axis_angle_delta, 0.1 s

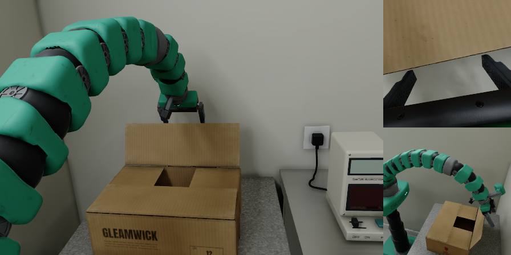R 847 -134 248, 53 -3 -85, 6 100 0, 110. Camera -168 -305 584, 94 14 -33, 12 -99 -6

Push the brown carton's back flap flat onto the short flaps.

position: 0.2 -0.1 -0.7; rotation: 0.01 -1.00 0.04 0.6
